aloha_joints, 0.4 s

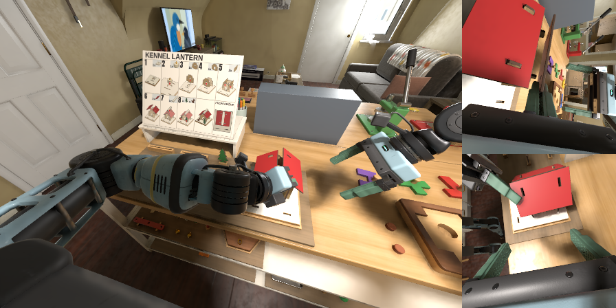R joints 127 53 -93 97 121 -68 -50, 537 -188 956, 0 57 -82, 100 -1 -1, 110. L joints 102 27 -83 122 24 -57 127, 501 -69 928, 60 -65 -46, 0 -57 82, 3. Torso joints 359. Base. Head 15 42. Camera 212 22 1266, 72 19 -67, 26 -97 0
[1.772, 0.463, -1.454, 2.137, 0.416, -0.993, 2.211, 0.03, 2.217, 0.922, -1.618, 1.691, 2.104, -1.193, -0.876, 1.00, 0.359, 0.000, 0.000, 0.000, 0.262, 0.733]

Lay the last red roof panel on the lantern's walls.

[1.752, 0.476, -1.459, 2.136, 0.398, -0.976, 2.206, 0.00, 2.217, 0.921, -1.618, 1.691, 2.104, -1.193, -0.876, 1.00, 0.359, 0.000, 0.000, 0.000, 0.262, 0.733]
